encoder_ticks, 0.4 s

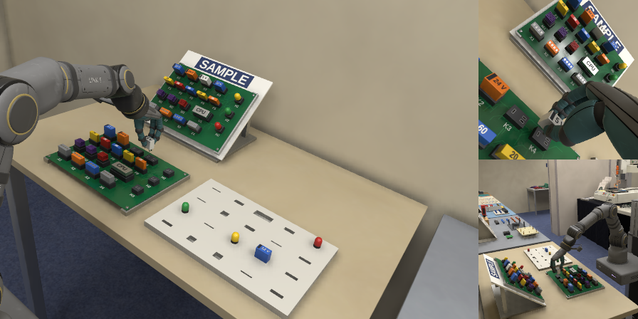R joints -25 25 -6 83 -18 38 33, 587 171 55, 1 -1 -100, 100 -2 1, 10, tips 13 28 104, 20 50 105, 6 50 106. Torso joints 428. Base. Camera -52 -471 581, 74 43 -52, 57 -81 14
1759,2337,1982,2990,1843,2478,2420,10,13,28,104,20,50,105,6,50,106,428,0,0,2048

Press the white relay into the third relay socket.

1697,2376,1965,2966,1806,2479,2504,0,15,47,97,18,41,102,4,39,101,428,0,0,2048
